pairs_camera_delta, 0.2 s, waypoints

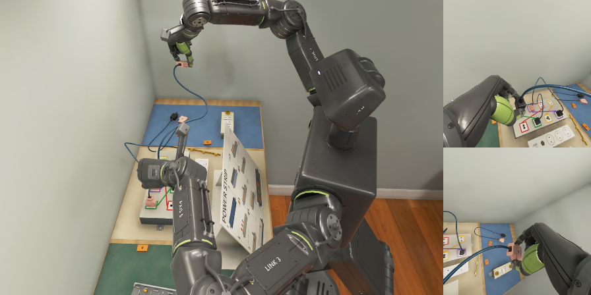R -124 -276 1013, 13 64 76, -71 -47 52, 16, tips 5 25 123, 16 67 125, 7 46 62, -10 44 56, -22 42 50. L -173 54 866, 2 7 100, 100 3 -2, 10, tips 15 -30 124, 15 -65 125, 7 -45 63, -10 -43 56, -22 -42 51. Base. Camera 1768, 1 -72 -70

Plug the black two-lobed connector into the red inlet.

R: position x=+1 y=-2 z=+2 rotation rx=-0.1 ry=+0.0 rz=+0.0 grip=-15 thumb thumb_x=+6 thumb_y=+19 thumb_z=-5 index index_x=+2 index_y=-18 index_z=-6 middle middle_x=+0 middle_y=+0 middle_z=+0 ring ring_x=+0 ring_y=+0 ring_z=+0 little little_x=+1 little_y=+0 little_z=+1 | L: position x=+1 y=-2 z=+1 rotation rx=-0.2 ry=-0.1 rz=+0.1 grip=-10 thumb thumb_x=+5 thumb_y=-37 thumb_z=-18 index index_x=+8 index_y=+38 index_z=-20 middle middle_x=+0 middle_y=+0 middle_z=+0 ring ring_x=+0 ring_y=+0 ring_z=+0 little little_x=+1 little_y=+1 little_z=+0 | base forward=+0 left=+2 turn_left=+0.0
